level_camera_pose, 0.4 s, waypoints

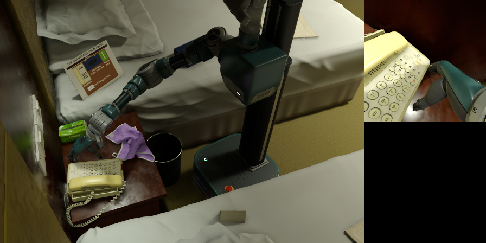R -422 1180 897, 4 100 0, -97 4 -25, 95, tips 15 -10 123, 20 95 126, 4 104 125, -12 104 122, -28 103 103. Base. Camera 1212, 0 72 69, 100 1 0
R394795474504600500403504475095t500500500i500500500m500500500r500500500l500500500 B500500500

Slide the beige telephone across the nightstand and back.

R396796462501600500405501470092i502497501m500501500
